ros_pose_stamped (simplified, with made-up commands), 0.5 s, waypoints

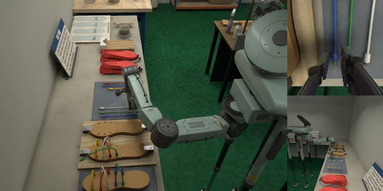R 665 -235 51, -6 0 -100, -2 -100 0, 21. Base. Camera 736 752 1027, -9 -74 -66, -99 10 3
pose: {position: {x: 0.6653, y: -0.2355, z: 0.0508}, orientation: {x: -1.000, y: 0.010, z: 0.028, w: 0.001}}
gripper: {position: 0.0206}
base: {forward: 0.0000, left: 0.0000, turn_left: 0.000}

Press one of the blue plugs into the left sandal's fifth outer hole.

pose: {position: {x: 0.6649, y: -0.2346, z: 0.0200}, orientation: {x: -1.000, y: 0.006, z: 0.028, w: 0.001}}
base: {forward: 0.0000, left: -0.0001, turn_left: 0.000}
